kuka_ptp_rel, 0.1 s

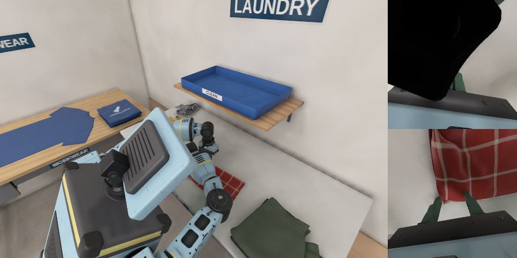R joints 118 -8 -85 73 -99 94 67, 497 115 22, 5 -1 -100, 21 -98 2, 55. L joints 126 22 -91 66 98 -88 -125, 633 141 47, -4 -10 -99, -21 97 -9, 2. Torso joints 321. Base. Camera 124 -463 860, 46 66 -59, 80 -60 -6

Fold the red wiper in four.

R: PTP_REL {A1 -0.14, A2 0.04, A3 -0.13, A4 -0.03, A5 -0.10, A6 -0.15, A7 -0.07}
L: GRIP(0.0)
